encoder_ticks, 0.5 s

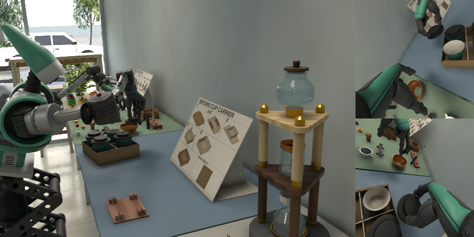R joints 118 35 -83 102 92 -70 18, 533 3 165, -6 -6 -100, 62 78 -9, 50, tips 15 12 125, 24 78 125, 6 78 126, -10 42 56, -22 42 51. L joints 54 70 -10 124 88 -85 6, 484 257 164, -1 0 -100, -81 58 1, 96, tips 15 9 124, 24 -102 126, 7 -103 125, -10 -40 66, -22 -39 59. Torso joints 114. Base. Camera 189 -1542 557, 33 91 -25, 94 -35 -4
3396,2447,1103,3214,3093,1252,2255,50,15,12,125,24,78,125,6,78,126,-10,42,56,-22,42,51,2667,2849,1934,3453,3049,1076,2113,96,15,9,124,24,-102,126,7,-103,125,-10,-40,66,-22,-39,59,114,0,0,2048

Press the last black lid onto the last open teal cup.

3407,2371,1086,3320,3049,1234,2437,35,16,24,124,24,71,125,6,72,124,-10,43,56,-21,42,50,2669,2847,1931,3453,3047,1076,2114,96,15,10,124,24,-103,126,7,-103,125,-10,-40,66,-21,-40,58,114,0,0,2048
